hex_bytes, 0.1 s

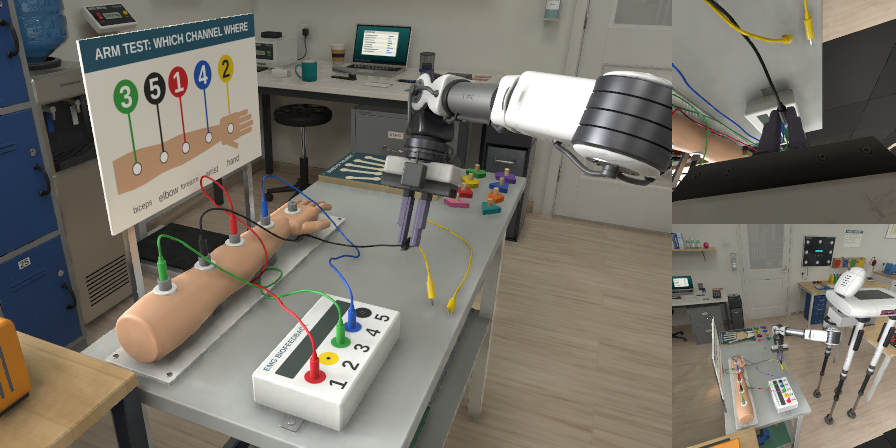R 115 402 812, -19 91 -37, 88 -1 -47, 11. Base. Camera 540, 0 42 91, 100 0 0

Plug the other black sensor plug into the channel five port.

7ED7FF7F0800800800FFF800800800
